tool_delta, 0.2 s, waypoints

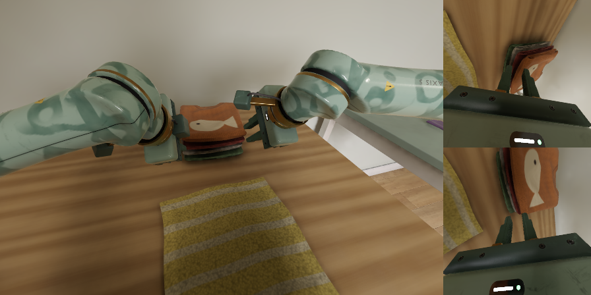R 69 244 370, -33 74 59, -17 -66 73, 22. L -94 244 334, 10 73 68, -17 -66 73, 22. Base. Head -15 38. Camera 1160, 0 62 79, 100 0 0

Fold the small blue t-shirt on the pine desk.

R498507476516495502500 L520504468516506493500 B500500500 E500500
